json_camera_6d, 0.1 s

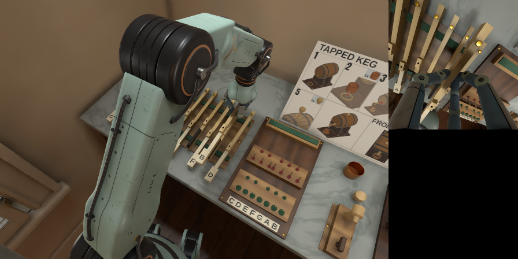R 146 -62 811, -2 55 84, 85 45 -28, 6, tips 0 -15 146, 5 7 143, -5 7 143. Base. Camera 743, -2 -55 -84
{"arm": {"position": [0.146, -0.062, 0.811], "rotation": [0.533, -0.702, 0.473, 0.846, 0.452, -0.282], "gripper": 0.006, "thumb": [0.000, -0.015, 0.146], "index": [0.005, 0.007, 0.143], "middle": [-0.005, 0.007, 0.143]}, "base": [0.000, 0.000, 0.000]}

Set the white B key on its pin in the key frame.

{"arm": {"position": [0.192, -0.039, 0.795], "rotation": [0.532, -0.698, 0.479, 0.846, 0.455, -0.278], "gripper": 0.011, "thumb": [0.000, 0.007, 0.133], "index": [-0.015, -0.009, 0.126], "middle": [0.015, -0.008, 0.126]}, "base": [0.000, 0.000, 0.000]}
